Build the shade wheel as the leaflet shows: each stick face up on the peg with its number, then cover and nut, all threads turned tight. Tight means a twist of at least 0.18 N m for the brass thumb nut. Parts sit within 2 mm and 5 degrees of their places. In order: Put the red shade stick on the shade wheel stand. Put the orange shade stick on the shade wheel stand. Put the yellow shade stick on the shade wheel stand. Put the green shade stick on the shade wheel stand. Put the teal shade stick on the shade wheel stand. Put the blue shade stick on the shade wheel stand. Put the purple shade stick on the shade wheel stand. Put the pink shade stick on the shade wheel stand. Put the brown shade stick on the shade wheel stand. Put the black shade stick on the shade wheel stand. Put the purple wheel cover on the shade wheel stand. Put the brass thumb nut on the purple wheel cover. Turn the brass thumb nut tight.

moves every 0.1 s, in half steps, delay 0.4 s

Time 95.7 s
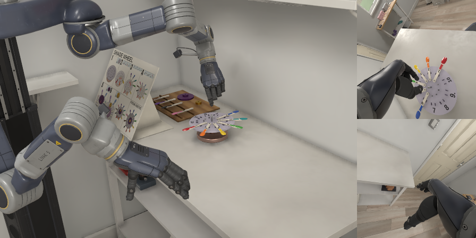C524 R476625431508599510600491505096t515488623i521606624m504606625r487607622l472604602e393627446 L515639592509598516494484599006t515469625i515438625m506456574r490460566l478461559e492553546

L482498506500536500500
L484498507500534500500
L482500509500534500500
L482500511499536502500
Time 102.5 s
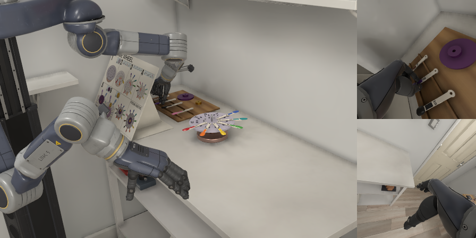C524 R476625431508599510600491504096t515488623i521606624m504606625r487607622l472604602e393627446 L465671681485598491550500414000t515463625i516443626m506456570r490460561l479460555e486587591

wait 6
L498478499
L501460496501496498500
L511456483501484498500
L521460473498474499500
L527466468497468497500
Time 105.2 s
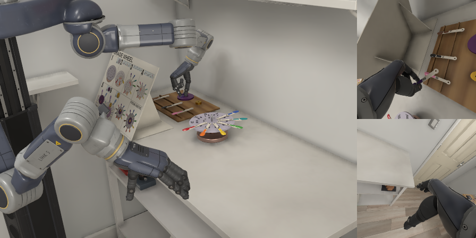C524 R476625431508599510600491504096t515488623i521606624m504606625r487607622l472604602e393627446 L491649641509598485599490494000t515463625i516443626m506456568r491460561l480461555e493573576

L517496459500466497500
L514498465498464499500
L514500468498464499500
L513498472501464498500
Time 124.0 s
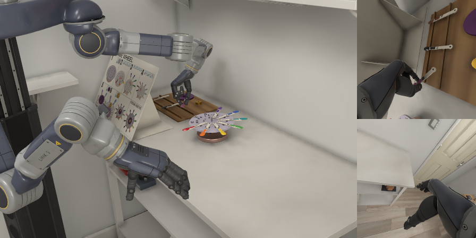C524 R476625431508599510600491504096t515488623i521606624m504606625r487607622l472604602e393627446 L490659642510594468598485487000t515463624i516442625m507456568r490459560l480461555e490584582

L512492486500464497500
L512490486501464498500
L512490486501464498500
L514492486500464497500
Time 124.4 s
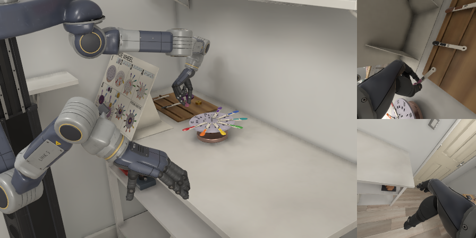C524 R476625431508599510600491504096t515488623i521606624m504606625r487607622l472604602e393627446 L493657639521594474597482516000t515463624i516442625m507456568r490459560l480461555e490581583

L516492487498462499500
L515492489500462500500
L515492492500464500500
L516492490500464500500
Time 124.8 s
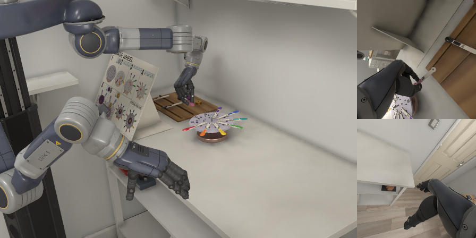C524 R476625431508599510600491504096t515488623i521606624m504606625r487607622l472604602e393627446 L497656636529594482589481542000t515463624i516442625m507456568r490459560l480461555e490578584

L516492490500464500500
L516492490500464500500
L513492490500464500500
L515492492501464498500
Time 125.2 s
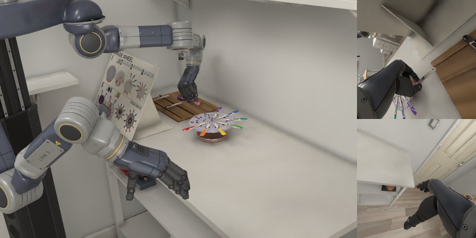C524 R476625431508599510600491504096t515488623i521606624m504606625r487607622l472604602e393627446 L501654634533594491573481566000t515463624i516442625m507456568r490459560l480461555e490576585

L515492492500462497500
L514492493498462499500
L514492493500464500500
L515494495500464500500
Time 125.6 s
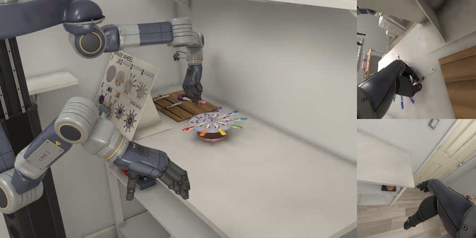C524 R476625431508599510600491504096t515488623i521606624m504606625r487607622l472604602e393627446 L506653632534594502548481585000t515463624i516442625m507456568r490459560l480461555e491572583

L515494492500464500500
L514492493500464500500
L514492493501464498500
L512494495501464498500
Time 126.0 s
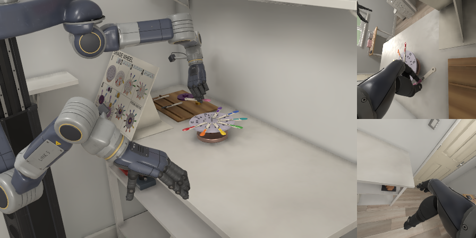C524 R476625431508599510600491504096t515488623i521606624m504606625r487607622l472604602e393627446 L509652631532594511525480595000t515463624i516442625m507456568r490459560l480461555e492570582

L512494495500464500500
L512494495500462500500
L512494495500462500500
L512494495500464500500
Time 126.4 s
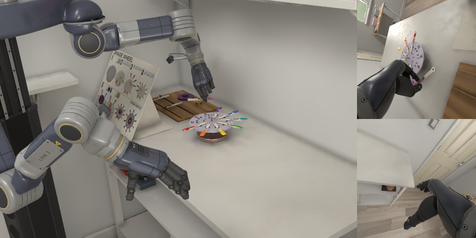C524 R476625431508599510600491504096t515488623i521606624m504606625r487607622l472604602e393627446 L513651630528594520497480598000t515463624i516442625m507456568r490459560l480461555e493566579

L512494495500464500500
L512494495500464500500
L511494496501464498500
L511494496501464498500
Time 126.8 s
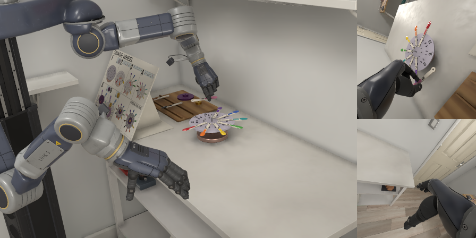C524 R476625431508599510600491504096t515488623i521606624m504606625r487607622l472604602e393627446 L516650629520594528466480592000t515463624i516442625m507456568r490459560l480461555e494563573

L510494495498464499500
L510494495498464499500
L510494495501462498500
L507496495500462500500
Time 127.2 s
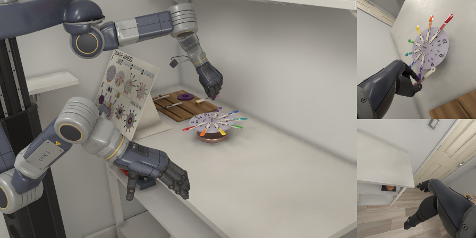C524 R476625431508599510600491504096t515488623i521606624m504606625r487607622l472604602e393627446 L519649628511594532442480579000t515463624i516442625m507456568r490459560l480461555e494560568

L507496495498464499500
L507496495501464498500
L507496495501464498500
L504496495500464497500
